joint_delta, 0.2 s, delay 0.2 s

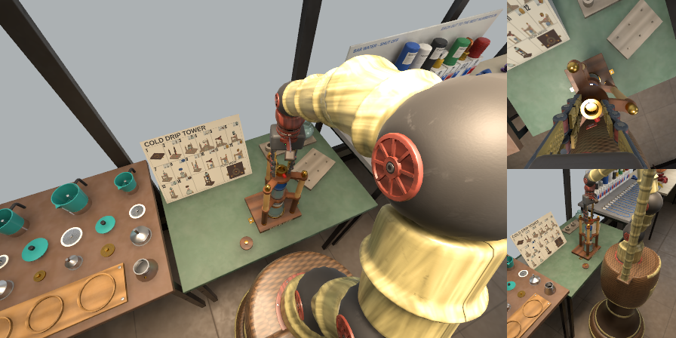R joints 14 -14 29 113 0 52 7, 414 -95 332, 0 0 -100, -37 -93 0, 36. Torso joints 241. Base. Head -23 55. Camera 41 163 961, 53 -22 -82, -39 -92 0

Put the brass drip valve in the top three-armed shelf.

R500504506502499489495493 B500500500
